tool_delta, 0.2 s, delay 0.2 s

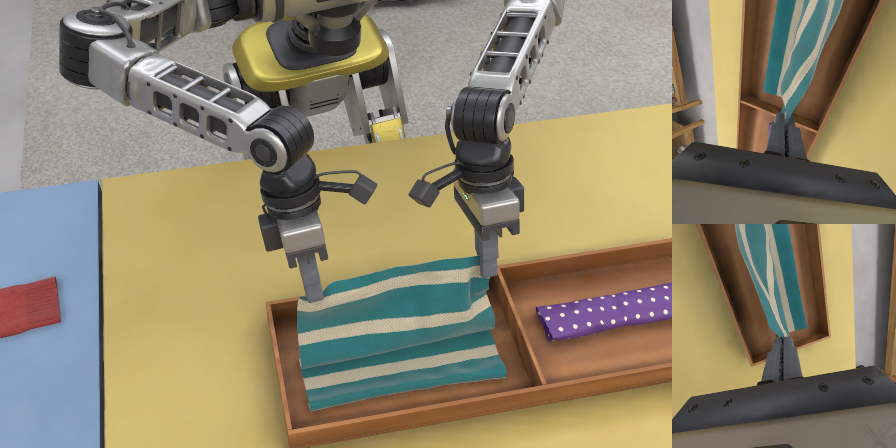R -26 837 609, 17 94 -31, 18 -34 -92, 2. L 196 841 651, 12 94 -33, -18 34 92, 2. Base. Camera 973, 0 76 65, 100 0 0

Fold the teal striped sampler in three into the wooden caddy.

R507505430500500500502 L497497434500500500498
